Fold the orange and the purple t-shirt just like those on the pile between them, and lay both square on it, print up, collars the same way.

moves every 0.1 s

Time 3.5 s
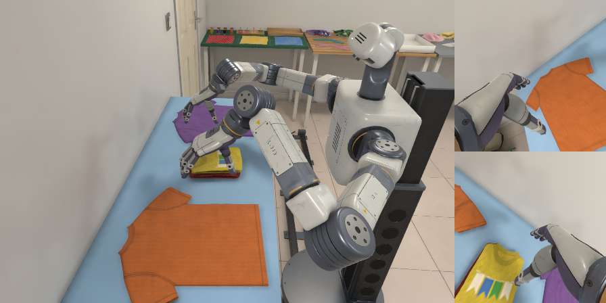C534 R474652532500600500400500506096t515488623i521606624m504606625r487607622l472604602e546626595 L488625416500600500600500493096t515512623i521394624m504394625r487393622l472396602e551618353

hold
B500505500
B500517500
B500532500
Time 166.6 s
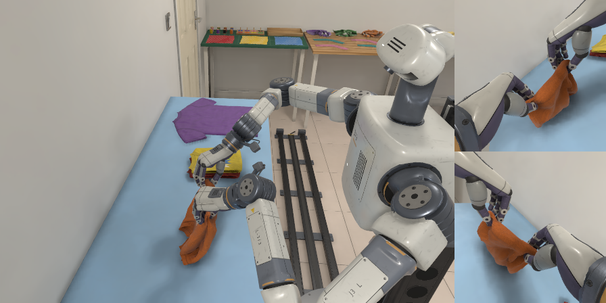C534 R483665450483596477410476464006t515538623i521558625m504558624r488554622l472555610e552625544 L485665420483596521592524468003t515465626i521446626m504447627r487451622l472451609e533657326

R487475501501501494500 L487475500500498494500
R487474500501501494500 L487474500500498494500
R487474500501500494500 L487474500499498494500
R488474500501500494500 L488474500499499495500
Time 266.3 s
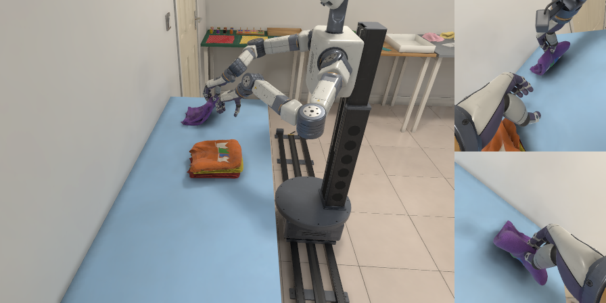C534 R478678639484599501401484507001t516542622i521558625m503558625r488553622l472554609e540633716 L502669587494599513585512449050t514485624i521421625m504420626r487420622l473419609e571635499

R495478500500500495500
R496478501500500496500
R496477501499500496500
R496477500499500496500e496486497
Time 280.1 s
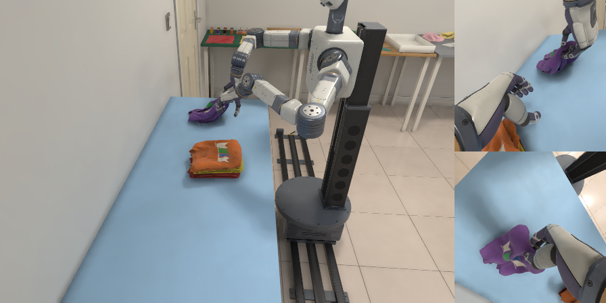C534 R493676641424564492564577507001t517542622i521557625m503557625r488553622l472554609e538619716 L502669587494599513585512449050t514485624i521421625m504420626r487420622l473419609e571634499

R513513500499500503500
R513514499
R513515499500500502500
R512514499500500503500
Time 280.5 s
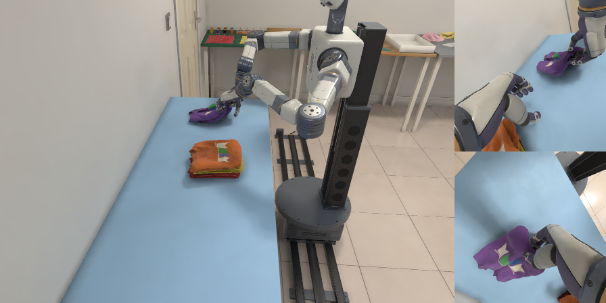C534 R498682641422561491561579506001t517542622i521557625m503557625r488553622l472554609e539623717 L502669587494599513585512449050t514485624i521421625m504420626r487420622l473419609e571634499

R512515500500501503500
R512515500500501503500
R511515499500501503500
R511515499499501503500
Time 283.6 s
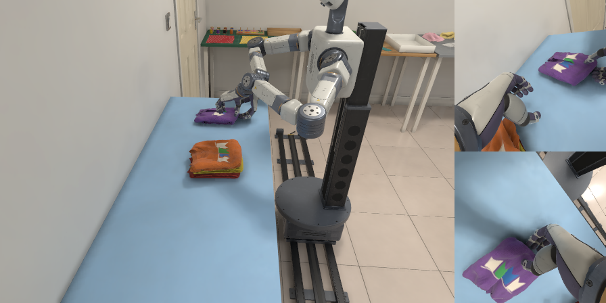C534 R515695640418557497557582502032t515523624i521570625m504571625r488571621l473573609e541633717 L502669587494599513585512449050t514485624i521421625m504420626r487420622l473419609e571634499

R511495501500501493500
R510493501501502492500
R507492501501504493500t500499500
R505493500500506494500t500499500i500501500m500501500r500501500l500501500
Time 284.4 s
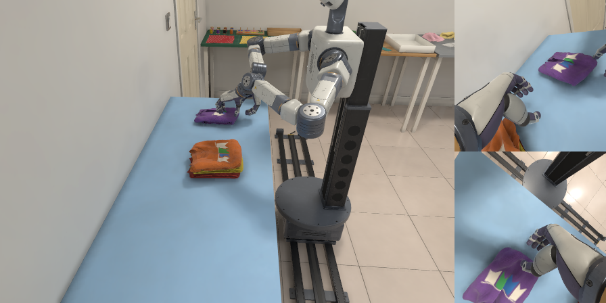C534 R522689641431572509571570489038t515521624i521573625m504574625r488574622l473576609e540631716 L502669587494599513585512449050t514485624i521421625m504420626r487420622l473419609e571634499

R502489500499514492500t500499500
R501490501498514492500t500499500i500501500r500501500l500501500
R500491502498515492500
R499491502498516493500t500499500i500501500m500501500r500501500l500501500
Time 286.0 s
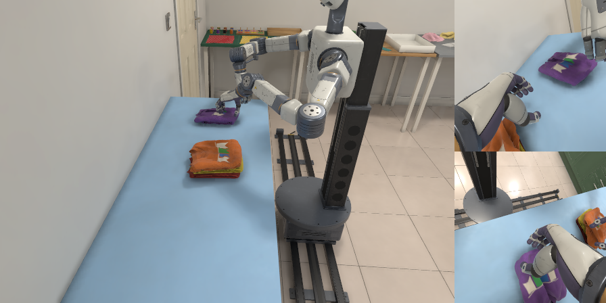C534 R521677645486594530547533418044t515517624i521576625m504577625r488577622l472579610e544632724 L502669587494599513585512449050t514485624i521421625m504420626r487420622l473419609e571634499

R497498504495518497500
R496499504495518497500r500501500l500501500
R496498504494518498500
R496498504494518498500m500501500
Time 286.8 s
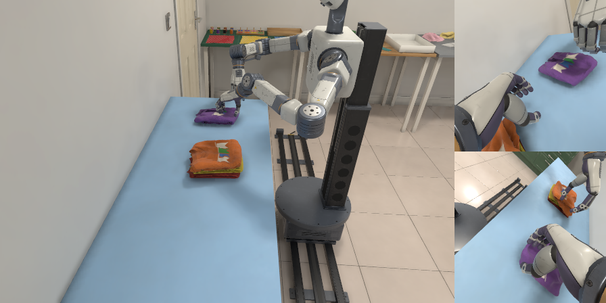C534 R519675649506599514496515401046t514517624i521577625m504578625r488578622l472580610e553636736 L502669587494599513585512449050t514485624i521421625m504420626r487420622l473419609e571634499

R497499504494518500500e513500515
R498500504495519500500
R499500504495519500500
R500500504495518501500t500499500r500501500
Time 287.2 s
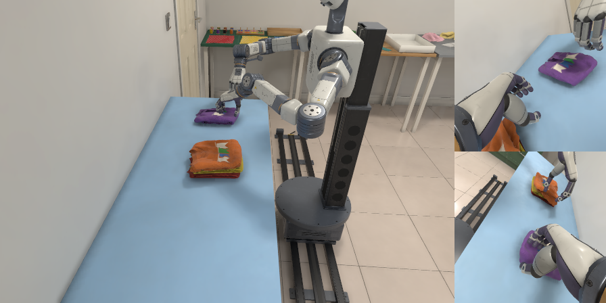C534 R518675650509600505470507405047t515516624i521578625m504578625r488578622l472581610e559637741 L502669587494599513585512449050t514485624i521421625m504420626r487420622l473419609e571634499

R500501503495518501500
R500501503496518502500
R500501503496518502500
R501502503496518502500i500501500m500501500l500501500
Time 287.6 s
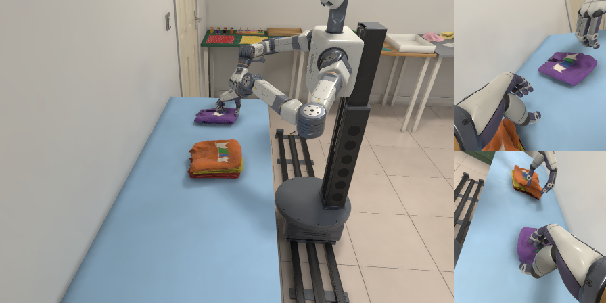C534 R518675651507600496446500416048t515515624i521578625m504578625r487579621l472581610e564639746 L502669587494599513585512449050t514485624i521421625m504420626r487420622l473419609e571634499

R501504503496518502500
R501505502496517502500
R501505502497517503500
R501504502498517503500t500499500r500501500
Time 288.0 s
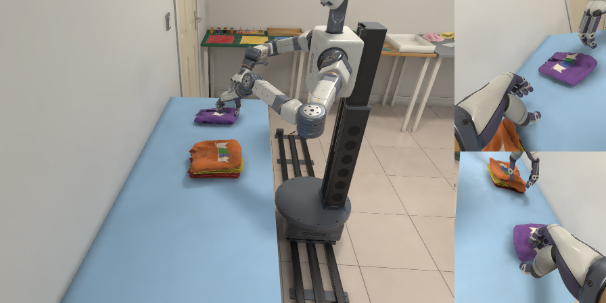C534 R518677652501599490427494432049t515515624i521579625m504579625r487579621l472582610e569642748 L502669587494599513585512449050t514485624i521421625m504420626r487420622l473419609e571634499

R501504502498516502500
R500504501498513502500
R500503501498510502500
R501502500499507501500
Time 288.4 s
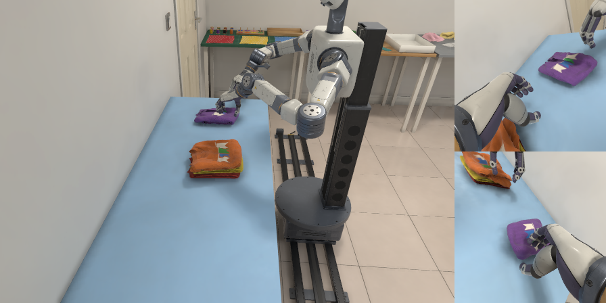C534 R518679652496599487416490447049t515514624i521579625m504579625r487580621l472582610e571645748 L502669587494599513585512449050t514485624i521421625m504420626r487420622l473419609e571634499

hold
R500501500
hold
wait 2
R500500500500501500500 L500501502
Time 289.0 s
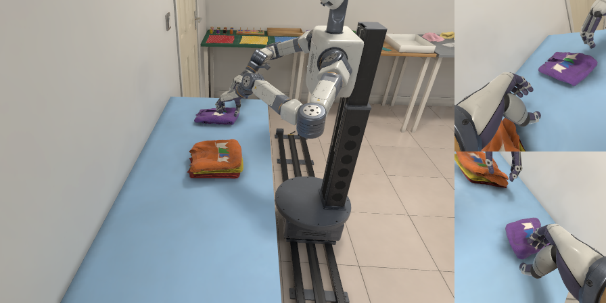C534 R518679652496599487414490450049t515514624i521579625m504579625r487580621l472582610e571646748 L502669587494599513585512449050t514485624i521421625m504420626r487420622l473419609e571634499

R499500500 L500502505
R498501500500502500500 L501503509500501500500
R497502501500504500500 L501503512
R497503500499505501500 L501504515500501500500
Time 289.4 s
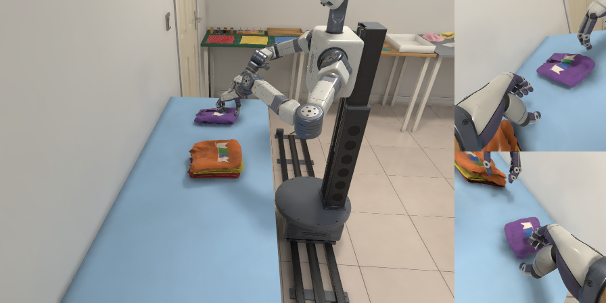C534 R517679652495599487412490453049t515514624i521579625m504579625r487580621l472582610e571647747 L502670590494599513585512448050t514485624i521421625m504420626r487420622l473419609e569636501

R497503500499505501500e499501499 L501506518500502500500
R497503500500505500500 L502507519500502500500
R497504501500506500500 L502508519500502500500
R497505500499506501500 L501508518
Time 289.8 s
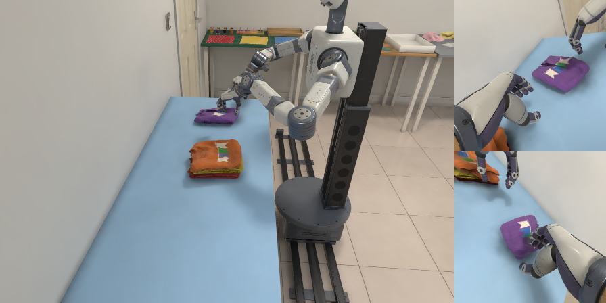C534 R516680652494599487410489459049t515514624i521579625m504579625r487580621l472582610e570648746 L503672597495599514584512447050t514485624i521421625m504420626r487420622l473419609e565640505

R497505500499506501500 L501509518500501500500
R497505500500506501500 L502509519500502500500
R497505500500507500500 L502510519
R496506500499508501500 L501511520501502500500
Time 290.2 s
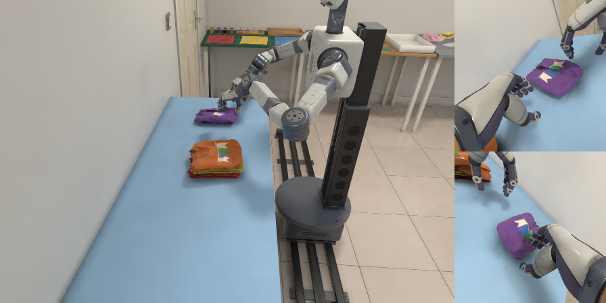C534 R515683652491599487406487468049t515514624i521579625m504579625r487580621l472582610e570650745 L503676605495599514582512444050t514485624i521421625m504420626r487420622l473419609e561644510

R495507499499508501500 L501512521501502501500
R496508499499508501500 L502513522501502501500
R496508499500508501500 L502513521501502501500
R497508498500507501500 L502514519
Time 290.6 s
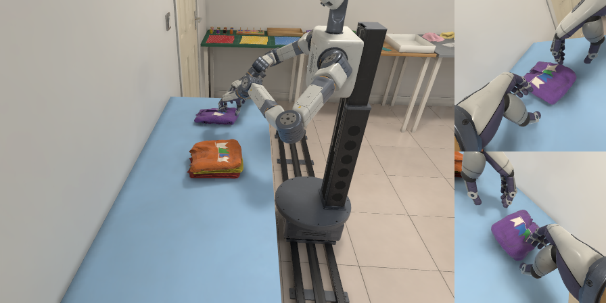C534 R513685652489598486403486478050t515514624i521579625m504579625r487580621l472582610e570654742 L504681613495599515581513442050t514485624i521421625m504420626r487420622l473418609e557650516

R497509498500506501500 L501514517500501501500
R498509499500505501500 L501514513500501501500
R498510500500504501500 L501515510
R499510500 L501515506
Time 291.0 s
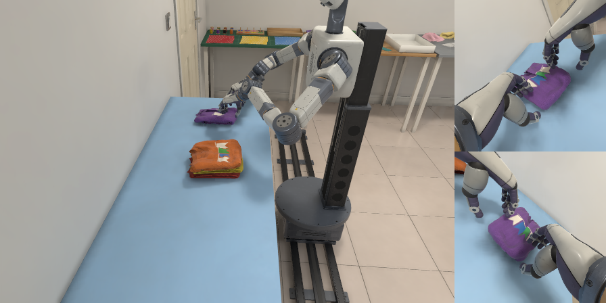C534 R512690652486598487402484487050t515514624i521579625m504579625r487580621l472582610e570658739 L504687620494599515580514441050t514485624i521421625m504420626r487420622l473418609e556654521

R500511500 L501514505
R500511500 L500514503
R500512500 L500515502
R500512500 L500515501
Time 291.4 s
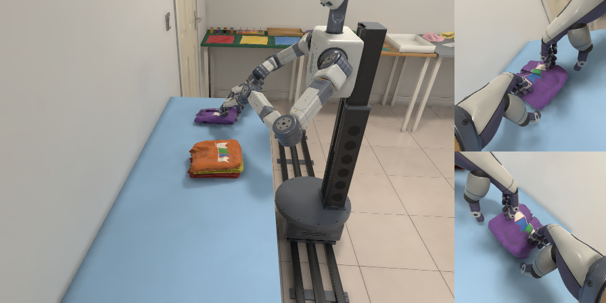C534 R511694652486598488402484488050t515514624i521579625m504579625r487580621l472582610e572660739 L505693622494599515580514441050t514485624i521421625m504420626r487420622l473418609e557657522

R500511500 L501513502
R500510500 L500511501
R500509500 L500509501e501500500
R500508500 L500508500
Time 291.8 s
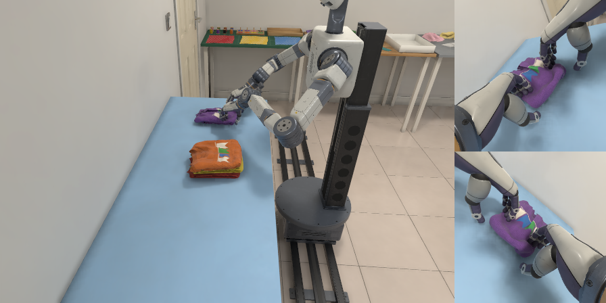C534 R511698652486598488402484487050t515514624i521579625m504579625r487580621l472582610e573661739 L505698622494599515580514441050t514485624i521421625m504420626r487420622l473418609e558659523

R500506500 L500507500
R500505500 L500506500
R500503500 L500504500
R500502500
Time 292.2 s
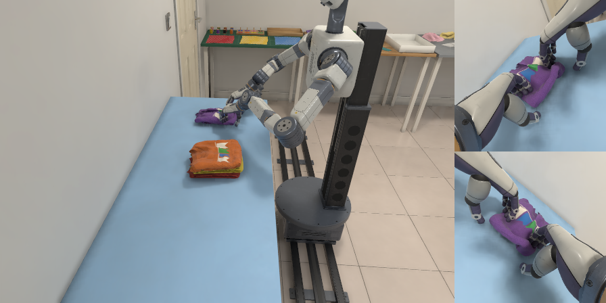C534 R511700652486598488402484487050t515514624i521579625m504579625r487580621l472582610e574662739 L505700622493599515580514441050t514485624i521421625m504420626r487420622l473418609e559659523

hold
Ri499500500
hold
L500501500500501500500m500501500
Li499500500
L500500500500500500500m500501499
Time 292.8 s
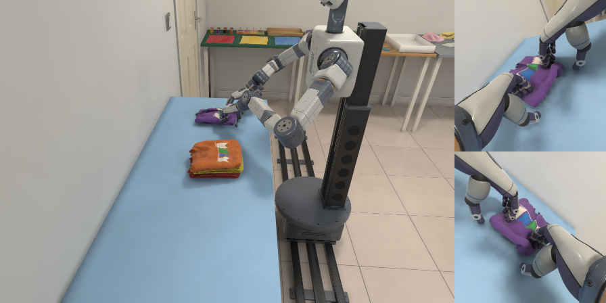C534 R511701652486598487402484487050t515514624i520579625m504579625r487580621l472582610e574662739 L505701622493599516579515441050t514485624i521420625m504421625r487420622l473418609e559659523

hold
Ri501500500
hold
hold
Li501501500
Ri500500501 Lm501500501
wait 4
Ri500500499 Lm499500500
hold
hold
Li499500500
hold
hold
Ri499499500
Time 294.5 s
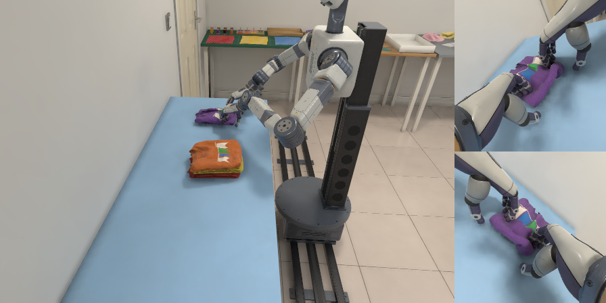C534 R511701652486598488402484487050t515514624i521579625m504579625r487580621l472582610e574662739 L505701622493599516579515441050t514485624i520421625m504421626r487420622l473418609e559659523

hold
Li501500500
hold
Lm500500499
Ri501499500
hold
hold
Lm500500501
Li499500500
hold
Ri500500501
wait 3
Li501500500
Ri500500499
hold
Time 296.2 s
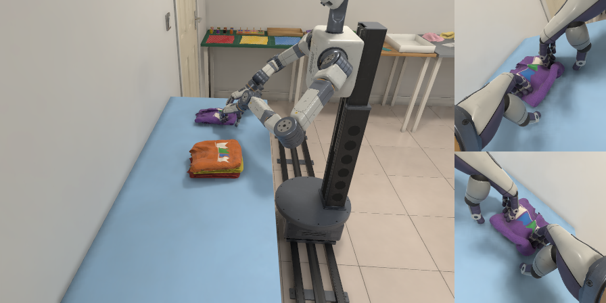C534 R511701652486598487402484487050t515514624i521579626m504579625r487580621l472582610e574662739 L505701622493599516579515441050t514485624i521421625m504420626r487420622l473418609e559659523

hold
Ri499500500 Lm501501499
hold
hold
Li499500500
hold
Ri501499500 Lm499500501
hold
Lm499499501
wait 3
Li501500500
Lm501500500
hold
hold
R501498500500500502500 Lm500500499
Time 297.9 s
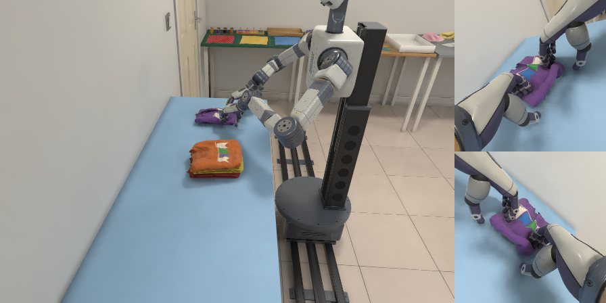C534 R511701652486598488402484487050t515514624i521579625m504579625r487580621l472582610e574662739 L505701622493599516579515441050t514485624i521421625m504421626r487420622l473418609e559659523

R501496500499500505500
R502494500499500507500e505500505
R502493500499499509500 Li499500500
R502493500499499511500
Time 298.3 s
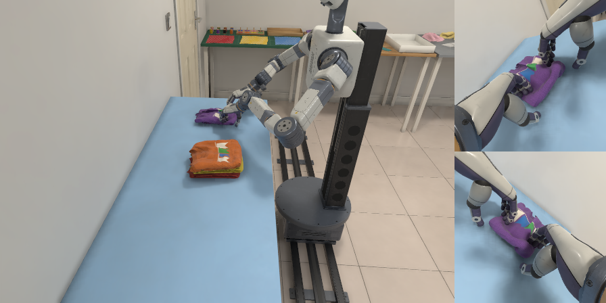C534 R512699652478597487404477488050t515514624i521579625m504579625r487580621l472582610e576662740 L505701622493599516579515441050t514485624i521421625m504421625r487420622l473419609e559660523

R502494499498498511500 Lm500500501
R502495498497497511500i500501500
R502495497497496511500
R503496495496496511500
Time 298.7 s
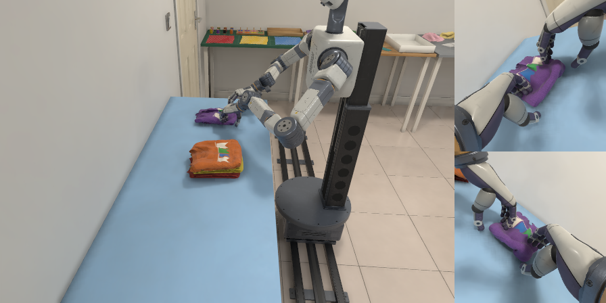C534 R512696651462591482410460485050t515514624i521579625m504579625r487580621l472582610e581664742 L505701622493599516579515441050t514485624i520421625m504421626r487420622l473418609e559660523

R502497493496495511500
R501498493496495509500 Li501500500m499500500
R501499494497496507500
R500499494498497505500
